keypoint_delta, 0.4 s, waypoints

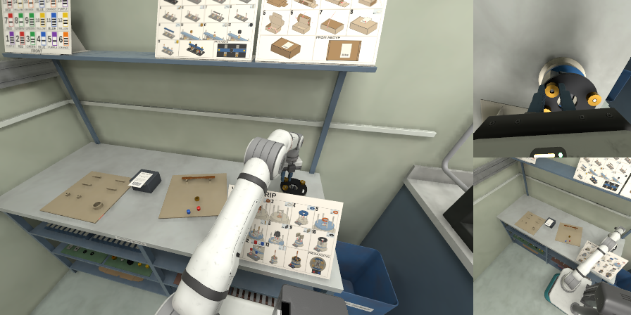R 250 637 698, 0 100 -1, 99 0 12, 25. Base. Head -77 36. Camera 780, 0 59 81, 100 0 0

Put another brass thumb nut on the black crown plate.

R500500500484499514514499487 B500500500 E501500
